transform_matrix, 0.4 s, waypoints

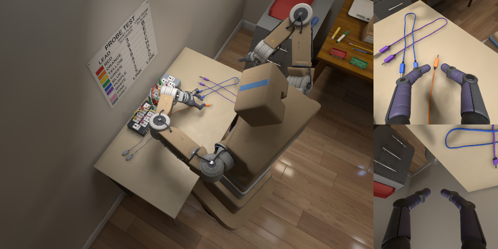R 384 -374 157, 53 -27 -80, 45 89 0, 21, tips 0 -19 146, 0 18 146. L 388 -38 62, -29 -64 -71, -91 42 0, 21, tips 0 19 146, 0 -19 147. Base. Camera -131 543 1389, 32 -28 -90, -69 -73 -2
right matrix: -0.713 0.453 0.535 0.384 0.362 0.891 -0.273 -0.374 -0.600 -0.001 -0.800 0.157; gripper: 0.021; thumb: 0.000 -0.019 0.146; index: 0.000 0.018 0.146
left matrix: -0.296 -0.909 -0.292 0.388 -0.643 0.416 -0.643 -0.038 0.706 -0.003 -0.708 0.062; gripper: 0.021; thumb: 0.000 0.019 0.146; index: 0.000 -0.019 0.147
base: 0.000 0.000 0.000

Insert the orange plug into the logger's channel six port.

right matrix: -0.714 0.453 0.534 0.384 0.362 0.891 -0.273 -0.374 -0.600 -0.001 -0.800 0.156; gripper: 0.020; thumb: 0.000 -0.020 0.146; index: 0.000 0.019 0.146
left matrix: -0.295 -0.909 -0.295 0.379 -0.643 0.417 -0.642 -0.061 0.706 0.000 -0.708 0.015; gripper: 0.025; thumb: 0.000 0.021 0.146; index: 0.000 -0.021 0.147
